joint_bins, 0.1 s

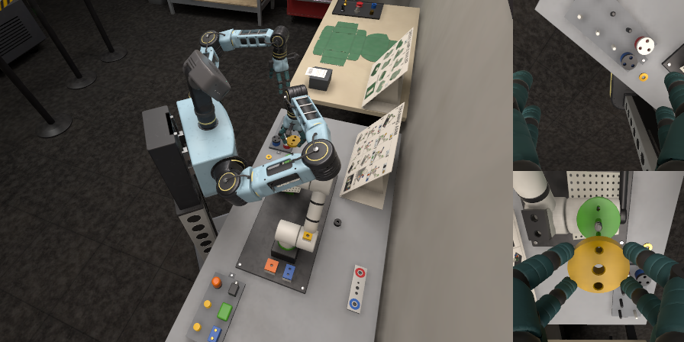R joints 115 21 -97 108 -67 85 124, 370 -7 1031, 0 0 -100, -77 64 0, 41, tips 19 -28 131, 19 29 131, -19 29 131, -19 -29 131. L joints 130 67 -114 105 -73 99 -54, 438 326 1061, 0 0 -100, 0 -100 0, 112, tips 19 66 131, 19 -66 131, -19 -66 131, -19 66 131. Torso joints 668. Base. Camera 18 -739 1896, 15 59 -80, 95 -32 -6

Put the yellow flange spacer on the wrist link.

126 131 125 135 124 125 130 60 128 128 128 128 128 128 128 128 128 128 128 128 128 128 128 128 128 128 128 255 128 128 128 128 128 128 128 128 128 128 128 128 128 128 128 128
